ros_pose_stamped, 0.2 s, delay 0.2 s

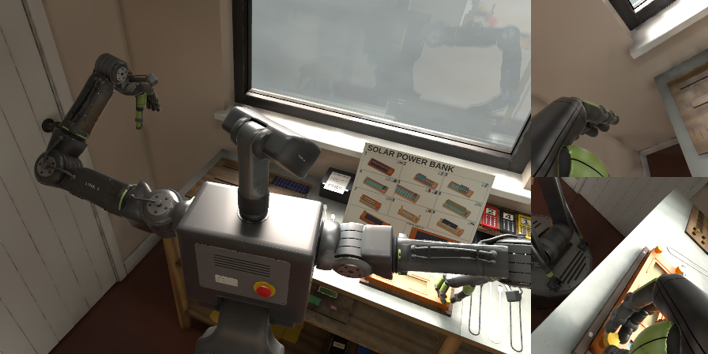R 222 -534 49, -1 3 -100, 4 100 3, 7, tips 14 36 124, 24 59 125, 7 57 124, -10 40 61, -21 40 55. L 401 445 395, 0 0 -100, -100 0 0, 96, tips 15 12 123, 21 -106 124, 4 -106 125, -13 -107 122, -28 -104 102. Base. Camera -556 -154 1006, 77 17 -62, 24 -97 3
right_pose: {position: {x: 0.2220, y: -0.5335, z: 0.0489}, orientation: {x: -0.020, y: -1.000, z: -0.016, w: 0.004}}
right_gripper: {position: 0.0072}
right_thumb: {thumb_x: 0.0138, thumb_y: 0.0356, thumb_z: 0.1242}
right_index: {index_x: 0.0239, index_y: 0.0590, index_z: 0.1255}
right_middle: {middle_x: 0.0066, middle_y: 0.0566, middle_z: 0.1243}
right_ring: {ring_x: -0.0096, ring_y: 0.0402, ring_z: 0.0614}
right_little: {little_x: -0.0211, little_y: 0.0396, little_z: 0.0553}
left_pose: {position: {x: 0.4009, y: 0.4446, z: 0.3950}, orientation: {x: 0.707, y: -0.707, z: 0.000, w: 0.000}}
left_gripper: {position: 0.0960}
left_thumb: {thumb_x: 0.0151, thumb_y: 0.0120, thumb_z: 0.1231}
left_index: {index_x: 0.0211, index_y: -0.1056, index_z: 0.1242}
left_middle: {middle_x: 0.0040, middle_y: -0.1062, middle_z: 0.1253}
left_ring: {ring_x: -0.0125, ring_y: -0.1069, ring_z: 0.1215}
left_little: {little_x: -0.0281, little_y: -0.1044, little_z: 0.1022}
base: {forward: 0.0000, left: 0.0000, turn_left: 0.000}

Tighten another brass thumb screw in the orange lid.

right_pose: {position: {x: 0.2206, y: -0.5331, z: 0.0491}, orientation: {x: -0.430, y: -0.903, z: -0.014, w: -0.005}}
right_gripper: {position: 0.0000}
right_thumb: {thumb_x: 0.0170, thumb_y: 0.0459, thumb_z: 0.1213}
right_index: {index_x: 0.0227, index_y: 0.0531, index_z: 0.1236}
right_middle: {middle_x: 0.0061, middle_y: 0.0543, middle_z: 0.1233}
right_ring: {ring_x: -0.0096, ring_y: 0.0407, ring_z: 0.0577}
right_little: {little_x: -0.0213, little_y: 0.0410, little_z: 0.0523}
left_pose: {position: {x: 0.4007, y: 0.4445, z: 0.3951}, orientation: {x: 0.707, y: -0.707, z: 0.000, w: 0.000}}
base: {forward: 0.0001, left: 0.0000, turn_left: 0.000}
